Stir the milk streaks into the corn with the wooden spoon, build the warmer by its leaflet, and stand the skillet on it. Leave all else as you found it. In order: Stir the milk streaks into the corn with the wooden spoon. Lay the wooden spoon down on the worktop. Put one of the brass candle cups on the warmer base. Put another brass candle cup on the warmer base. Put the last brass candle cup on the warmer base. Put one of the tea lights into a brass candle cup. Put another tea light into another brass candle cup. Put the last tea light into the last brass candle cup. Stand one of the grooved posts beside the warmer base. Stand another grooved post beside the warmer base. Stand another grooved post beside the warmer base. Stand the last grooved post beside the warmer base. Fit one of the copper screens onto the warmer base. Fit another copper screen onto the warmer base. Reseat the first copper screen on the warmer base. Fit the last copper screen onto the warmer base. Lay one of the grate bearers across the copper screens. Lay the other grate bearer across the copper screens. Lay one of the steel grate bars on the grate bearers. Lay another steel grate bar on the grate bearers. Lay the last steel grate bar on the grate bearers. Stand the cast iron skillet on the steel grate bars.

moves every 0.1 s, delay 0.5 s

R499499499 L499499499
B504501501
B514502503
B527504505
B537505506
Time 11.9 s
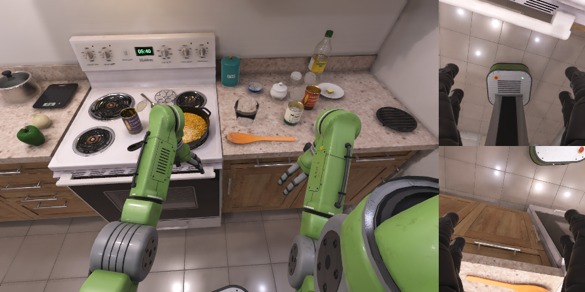C550 R571646340500600500405500469126t518426647i518574647m482574647r482426647e549611271 L467653352500600500595500531126t518574647i518426647m482426647r482574647e457605277 E482550

B542506507
L497503504 B542506508
B536505507
B524504505
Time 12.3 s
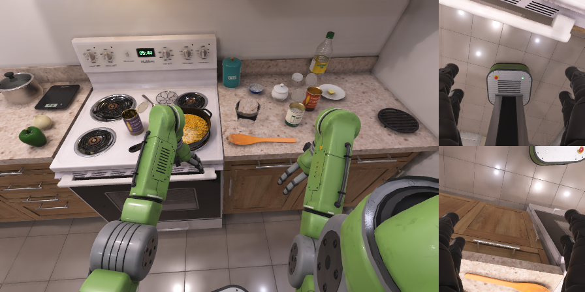C549 R570645341500600501405500469126t518426647i518574647m482574647r482426647e547611274 L466652354500600501595500531126t518574647i518426647m482426647r482574647e456606280 E482550

R503497491 B511502502
hold
hold
hold
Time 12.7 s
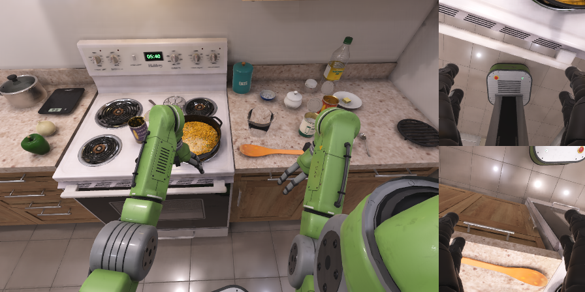C550 R571646339500600499405500469126t518426647i518574647m482574647r482426647e550610269 L467654351500600499595500531126t518574647i518426647m482426647r482574647e458605275 E482550

hold
hold
hold
hold
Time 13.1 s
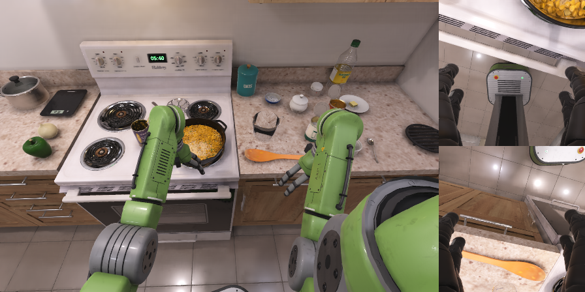C550 R571645339500600500405500469126t518426647i518574647m482574647r482426647e548611271 L467653352500600500595500531126t518574647i518426647m482426647r482574647e457606277 E482550

hold
hold
hold
L499500500
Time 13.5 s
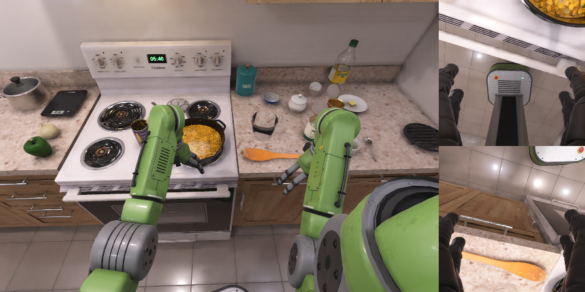C550 R571646340500600500405500469126t518426647i518574647m482574647r482426647e549611270 L467654352500600499595500531126t518574647i518426647m482426647r482574647e457605277 E482550

hold
hold
hold
hold
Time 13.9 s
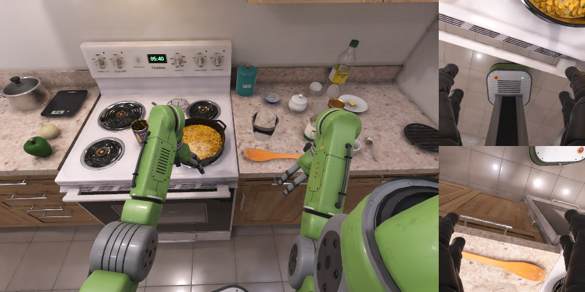C550 R571646340500600500405500469126t518426647i518574647m482574647r482426647e548611271 L467653352500600500595500531126t518574647i518426647m482426647r482574647e457605278 E482550

hold
hold
hold
R500499505500496500500t500502500i500498500m500498500r500502500 L496500491500485499500t500498500i500502500m500502500r500498500
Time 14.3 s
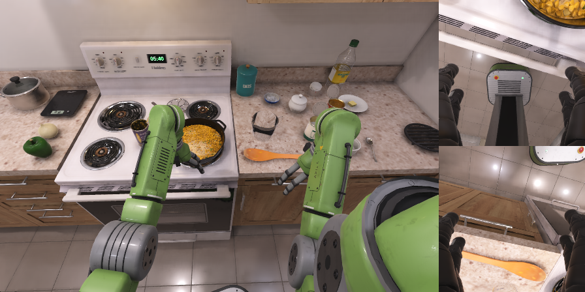C550 R571646339500600500405500469126t518426647i518574647m482574647r482426647e549611271 L467653352500600500595500531126t518574647i518426647m482426647r482574647e457605277 E482550

R500499512500491501500t500508500i500492500m500492500r500508500 L493501482500469499500t500492500i500508500m500508500r500492500
R501499523501483502500t500512500i500488500m500488500r500512500 L491501478499463499500t500488500i500512500m500512500r500488500
R503499533501476503500t500511500i500489500m500489500r500511500 L491501478499463499500t500489500i500511500m500511500r500489500
R504499540502471503500t500508499i500489499m500489499r500511499 L492502479499463499500t500492500i500511500m500511500r500489500
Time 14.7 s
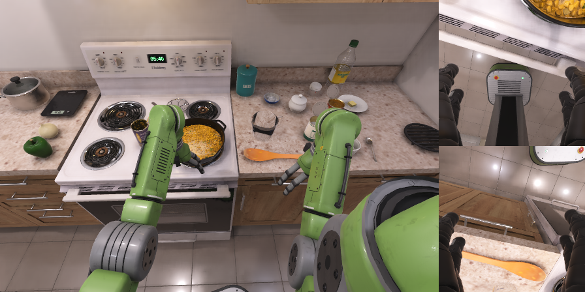C550 R571646340500600500405500469126t518426647i518574647m482574647r482426647e549611271 L467653352500600500595500531126t518574647i518426647m482426647r482574647e457605277 E482550

R505499543503469503500t500506500i500489500m500489500r500511500 L492501480499463499500t500494500i500511500m500511500r500489500
R505501544503468503500t500505500i500489500m500489500r500511500 L492501479499463499500t500495500i500511500m500511500r500489500
R505505543504468503500t500506500i500488499m500488499r500512499e511489537 L492502478499463499500t500495500i500511500m500511500r500489500e496505481
R504513542505469503500t500507500i500489496m500489496r500511496 L491502478499463499500t500493500i500511500m500511500r500489500e496502481
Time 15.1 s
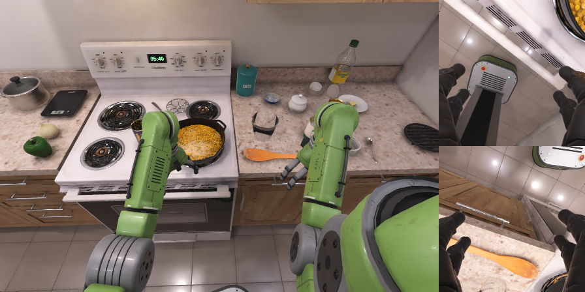C550 R572646350497600499415497447108t518438647i518562647m482562647r482438647e552609281 L464654344502600500568499573109t518562647i518438647m482438647r482562647e455611270 E482550

R504522540505471503500t500508500i500488490m500488490r500512490 L491501478499463499500t500492500i500511500m500511500r500489500e496501480
R504531537505473503500t500509499i500487485m500487485r500513485 L491502477499462499500t500491500i500505500m500505500r500495500e496502478
R503533535505475503500t500509496i500489488m500489488r500511488e505505516 L491501477499462498500t500491500i500505500m500505500r500495500e497502478
R502529525505482502500t500509492i500490493m500490493r500510493 L491501476499463498500t500491500
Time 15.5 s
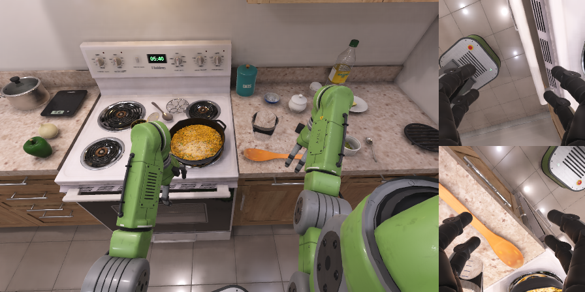C550 R573648368492600498449494414087t518445647i518549647m482549647r482451647e557604297 L461655335503600501519498598088t518555647i518451647m482451647r482549647e453616261 E482550

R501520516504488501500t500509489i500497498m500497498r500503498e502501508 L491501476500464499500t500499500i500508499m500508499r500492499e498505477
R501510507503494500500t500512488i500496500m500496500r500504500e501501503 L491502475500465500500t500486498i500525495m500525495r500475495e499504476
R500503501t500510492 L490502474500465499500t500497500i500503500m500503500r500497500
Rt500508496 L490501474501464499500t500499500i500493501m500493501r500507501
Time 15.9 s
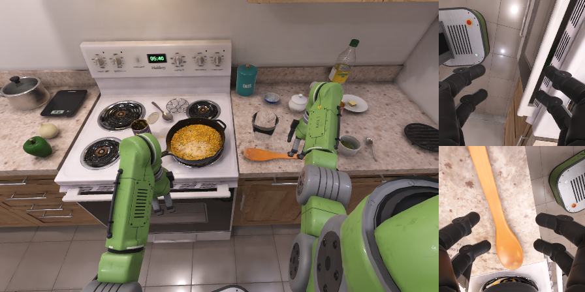C550 R575659385487599498488497401059t518457645i518532633m482532633r482468633e561603312 L457654326505600503463499593069t518544647i518460647m482460647r482540647e452616251 E482550

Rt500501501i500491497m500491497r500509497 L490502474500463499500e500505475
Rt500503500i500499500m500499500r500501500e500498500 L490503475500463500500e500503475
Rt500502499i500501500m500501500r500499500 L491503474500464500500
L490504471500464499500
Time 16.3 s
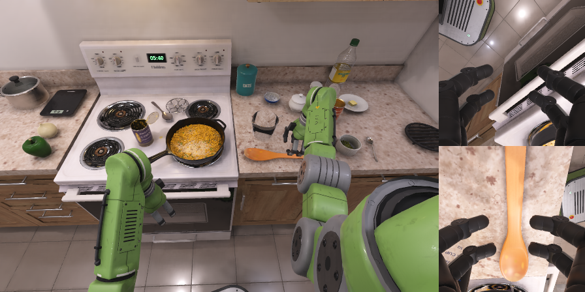C550 R575664390486599500499500400040t518471632i518526631m482526631r482474631e562602316 L453655316504600506421499561042t518533646i518476645m482476645r482524645e451619239 E482550

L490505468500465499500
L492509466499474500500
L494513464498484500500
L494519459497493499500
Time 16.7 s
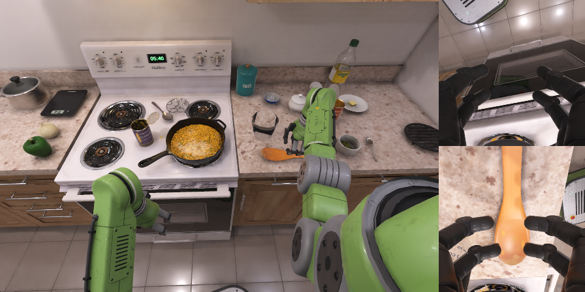C550 R575665390486599500499500400033t518475631i518523630m482523630r482477630e562602316 L449656306500600509401499510059t518538647i518463647m482463647r482537647e451622228 E482550

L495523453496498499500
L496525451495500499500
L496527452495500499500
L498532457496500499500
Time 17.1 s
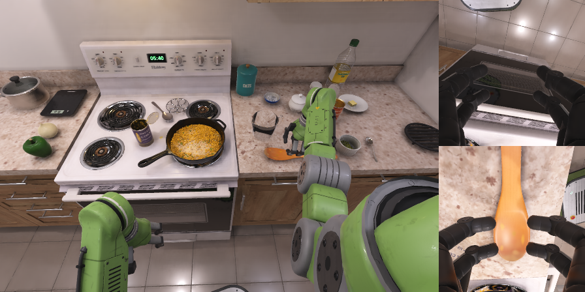C550 R575665390486599500499500400034t518475630i518525630m482525630r482475630e562602316 L446660292498600508404500471059t518538647i518462647m482462647r482538647e452625215 E482550

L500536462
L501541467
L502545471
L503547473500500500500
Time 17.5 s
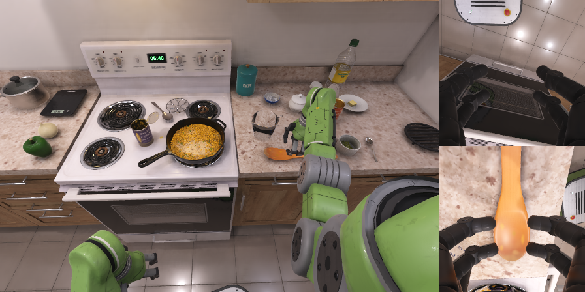C550 R575665390486599500499500400034t518475630i518525630m482525630r482475630e562602316 L444670272499600502405500469059t518538647i518462647m482462647r482538647e456626196 E482550

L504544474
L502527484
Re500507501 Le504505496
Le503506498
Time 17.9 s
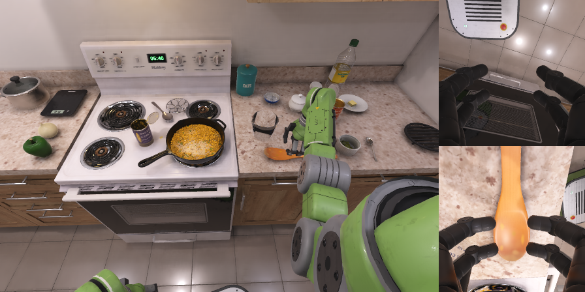C550 R575665390486599500499500400034t518475630i518525630m482525630r482475630e562602316 L445688257500600500405500469059t518538647i518462647m482462647r482538647e462624182 E482550

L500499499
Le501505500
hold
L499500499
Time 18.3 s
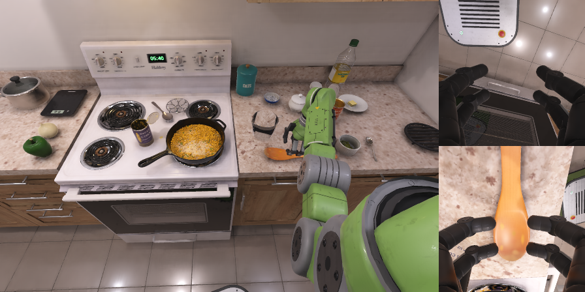C550 R575665391486599500499500400034t518475630i518525630m482525630r482475630e562604317 L446701251500600500405500469059t518538647i518462647m482462647r482538647e464623177 E482550

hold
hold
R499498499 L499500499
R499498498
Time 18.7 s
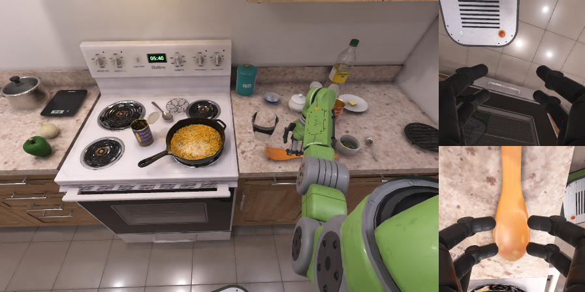C550 R575665390486599500499500400034t518475630i518525630m482525630r482475630e562604316 L446700250500600500405500469059t518538647i518462647m482462647r482538647e464623177 E482550

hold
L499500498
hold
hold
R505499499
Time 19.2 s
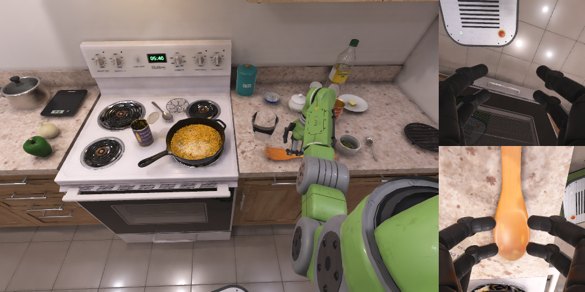C550 R575665390486599500499500400034t518475630i518525630m482525630r482475630e562604316 L446700250500600500405500469059t518538647i518462647m482462647r482538647e464623177 E482550

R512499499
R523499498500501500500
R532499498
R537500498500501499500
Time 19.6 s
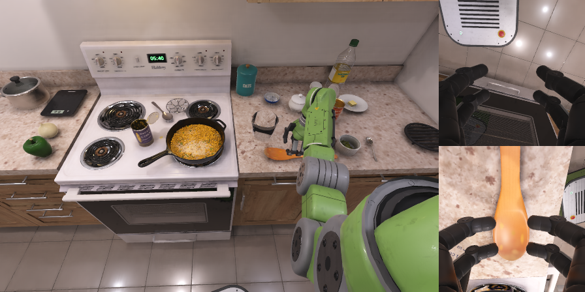C550 R575665390486599500499500400034t518475630i518525630m482525630r482475630e562604316 L445700250500600500405500469059t518538647i518462647m482462647r482538647e465623177 E482550

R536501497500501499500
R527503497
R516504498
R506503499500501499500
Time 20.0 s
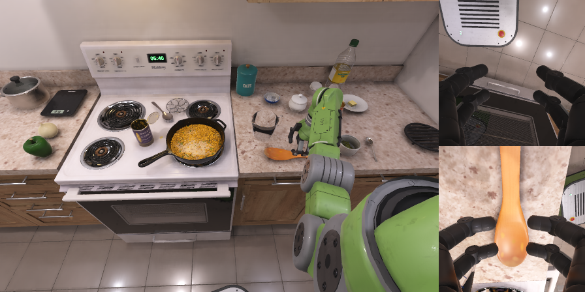C550 R585665390486599500498500400034t518475630i518525630m482525630r482475630e567602318 L445700250500600500405500469059t518538647i518462647m482462647r482538647e465623177 E482550

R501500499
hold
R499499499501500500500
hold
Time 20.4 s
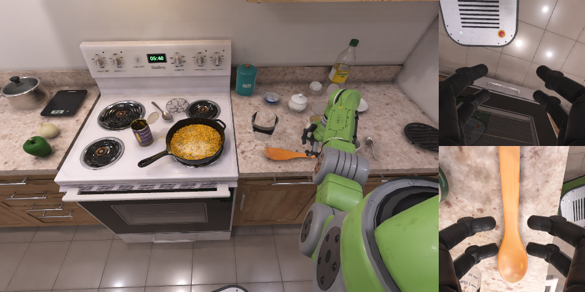C550 R596667390486599500497500400034t518475630i518525630m482525630r482475630e572600320 L445700250500600500405500469059t518538647i518462647m482462647r482538647e464623177 E482550

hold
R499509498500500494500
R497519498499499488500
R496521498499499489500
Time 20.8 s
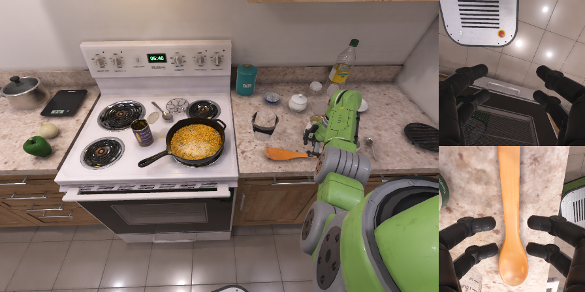C550 R597667390486599500496500400034t518475630i518525630m482525630r482475630e573600320 L445700250500600500405500469059t518538647i518462647m482462647r482538647e465623177 E482550

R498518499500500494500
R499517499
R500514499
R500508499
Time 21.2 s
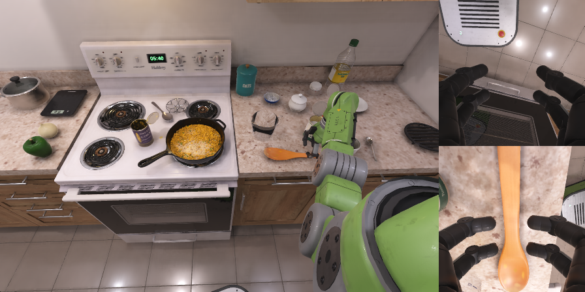C550 R597671389495600500496500400034t518475630i518525630m482525630r482475630e570603319 L445700250500600500405500469059t518538647i518462647m482462647r482538647e464623177 E482550

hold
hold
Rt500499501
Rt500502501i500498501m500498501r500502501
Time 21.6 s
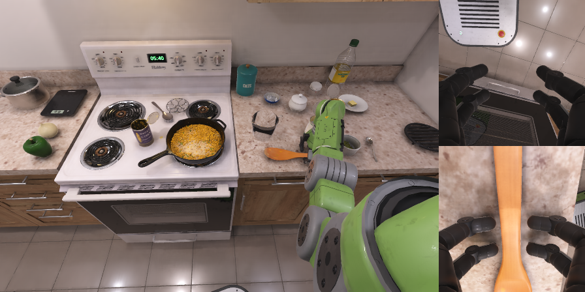C550 R597679389500600499496499400034t518475630i518525630m482525630r482475630e569607319 L445700250500600500405500469059t518538647i518462647m482462647r482538647e465623177 E482550

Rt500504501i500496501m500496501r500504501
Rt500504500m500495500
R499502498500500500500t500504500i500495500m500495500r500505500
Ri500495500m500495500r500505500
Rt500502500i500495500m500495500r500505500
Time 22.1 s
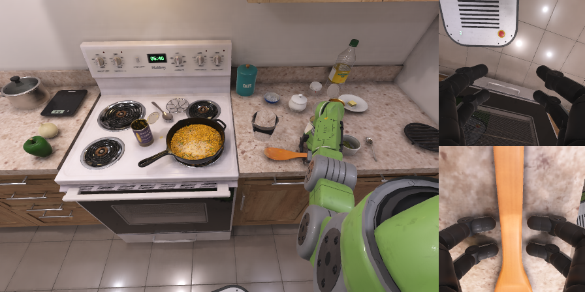C550 R597679390500600500496500400033t518476630i518525630m482525630r482475630e569607319 L445701250500600500405500469059t518538647i518462647m482462647r482538647e465623177 E482550

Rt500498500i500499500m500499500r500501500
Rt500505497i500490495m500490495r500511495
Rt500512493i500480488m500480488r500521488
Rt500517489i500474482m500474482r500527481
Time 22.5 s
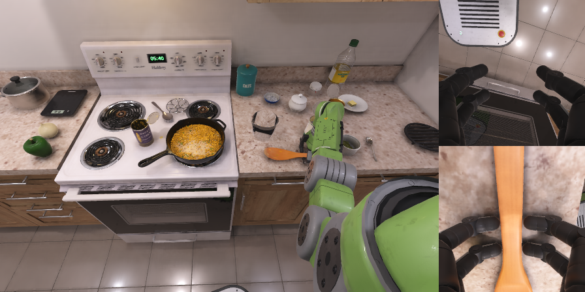C550 R597679390500600500496500400023t518480630i518519630m482519630r482481630e568607319 L445701250500600500405500469059t518538647i518462647m482462647r482538647e465623177 E482550

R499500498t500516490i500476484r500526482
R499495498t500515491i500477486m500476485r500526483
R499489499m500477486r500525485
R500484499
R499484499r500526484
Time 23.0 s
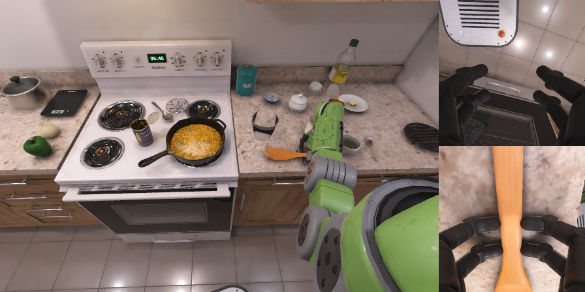C550 R597679390500600500496500400018t518482629i518516629m482516629r482482629e568607319 L445700250500600500405500469059t518538647i518462647m482462647r482538647e465623177 E482550

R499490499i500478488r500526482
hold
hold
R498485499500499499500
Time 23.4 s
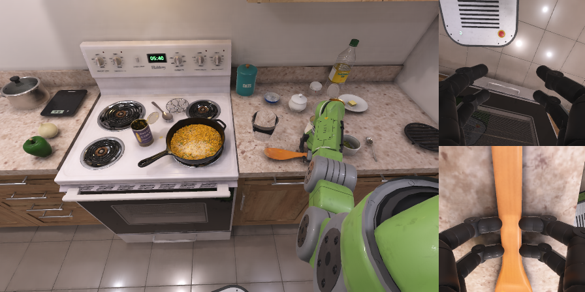C550 R597677390500600500496500400017t518482629i518515628m482515628r482482629e568606318 L445700250500600500405500469059t518538647i518462647m482462647r482538647e464623177 E482550

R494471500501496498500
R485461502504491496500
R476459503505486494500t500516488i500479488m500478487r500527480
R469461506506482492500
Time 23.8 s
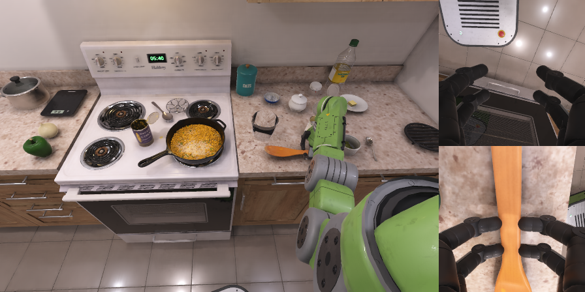C550 R597674390500600500496500400017t518482630i518515628m482515628r482482630e568605318 L445700250500600500405500469059t518538647i518462647m482462647r482538647e465623177 E482550

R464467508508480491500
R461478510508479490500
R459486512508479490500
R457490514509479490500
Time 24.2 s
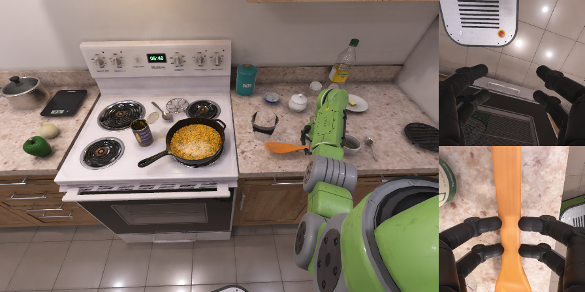C550 R593661391504600504506504400017t518482630i518515628m482515628r482482630e563604314 L445700250500600500405500469059t518538647i518462647m482462647r482538647e464623177 E482550

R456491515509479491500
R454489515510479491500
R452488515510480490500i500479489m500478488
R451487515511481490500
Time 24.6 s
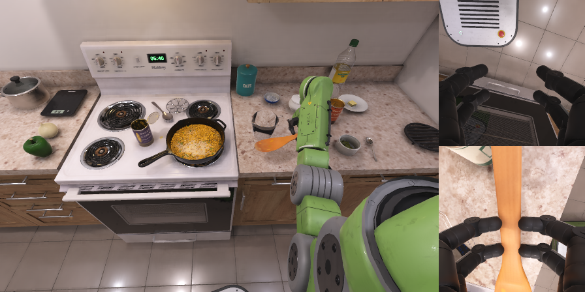C550 R578649395515597519536512408017t518482630i518515628m482515628r482482630e553606309 L445700250500600500405500469059t518538647i518462647m482462647r482538647e465623177 E482550

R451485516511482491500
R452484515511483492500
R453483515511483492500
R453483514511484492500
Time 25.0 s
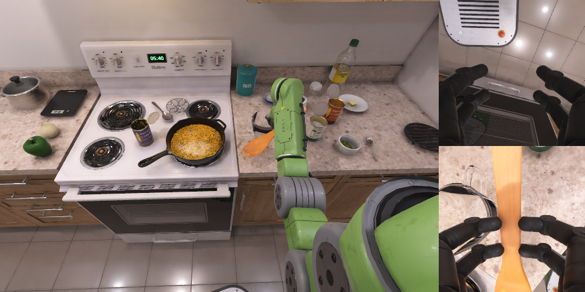C550 R558645403520590538565516426017t518482630i518515628m482515628r482482630e544610305 L445700250500600500405500469059t518538647i518462647m482462647r482538647e465623177 E482550

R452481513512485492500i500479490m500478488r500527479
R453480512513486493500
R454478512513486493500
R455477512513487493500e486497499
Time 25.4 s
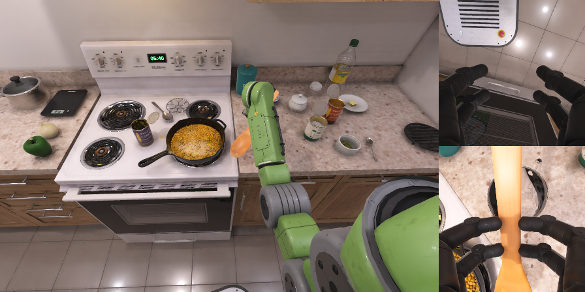C550 R537639411520580557584515448017t518482630i518515628m482515628r482482630e537612303 L446701250500600500405500469059t518538647i518462647m482462647r482538647e465623177 E482550

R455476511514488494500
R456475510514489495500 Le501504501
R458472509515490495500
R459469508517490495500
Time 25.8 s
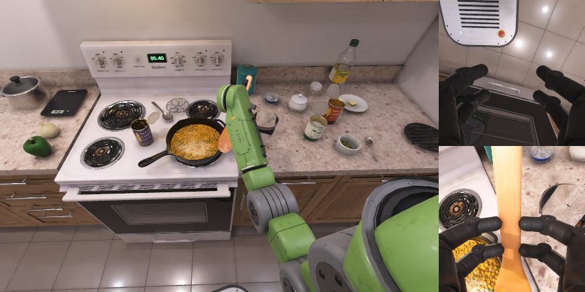C550 R516630417515566573595511471017t518482630i518515628m482515628r482482630e530613302 L446701250500600500405500469059t518538647i518462647m482462647r482538647e465623177 E482550

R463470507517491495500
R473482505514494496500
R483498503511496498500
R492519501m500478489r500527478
